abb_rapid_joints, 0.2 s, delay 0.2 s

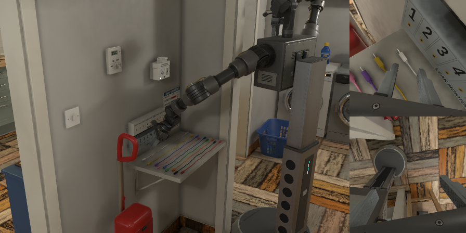R joints -8 142 63 134 -65 64 165, 280 -251 666, 0 0 -100, 34 -94 0, 110. L joints 31 65 -65 79 -28 -43 138, 478 651 91, 36 47 -81, 83 -55 6, 34. Torso joints 930. Base. Camera -1027 1897 966, 68 -65 -34, -69 -73 0
T_ROB_R: MoveAbsJ [-7.7,141.5,63.0,134.0,-65.1,63.8,164.5], vmax, fine, tool0;
T_ROB_R: g_MoveTo 110.0;
T_ROB_L: MoveAbsJ [31.3,64.7,-65.5,78.5,-28.2,-43.0,137.7], vmax, fine, tool0;
T_ROB_L: g_MoveTo 33.8;
Set_torso [929.9];
Set_base [0.0,0.0,0.0];

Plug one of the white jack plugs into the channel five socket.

T_ROB_R: MoveAbsJ [-7.6,141.5,63.0,134.1,-65.0,63.9,164.7], vmax, fine, tool0;
T_ROB_L: MoveAbsJ [30.4,56.0,-66.1,62.8,-19.6,-42.7,135.8], vmax, fine, tool0;
